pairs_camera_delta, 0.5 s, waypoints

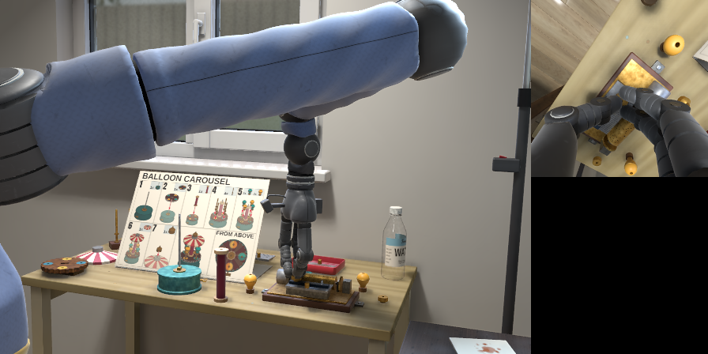R 67 198 1308, -3 99 15, -26 -15 95, 0, tips 0 -8 173, 15 8 177, -15 12 178. Camera 446, 2 -99 -14

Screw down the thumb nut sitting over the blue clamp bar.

position x=+0 y=+0 z=+0 rotation rx=+0.4 ry=-3.8 rz=-0.6 thumb thumb_x=+0 thumb_y=+10 thumb_z=-4 index index_x=+0 index_y=-11 index_z=-4 middle middle_x=+0 middle_y=-13 middle_z=-6
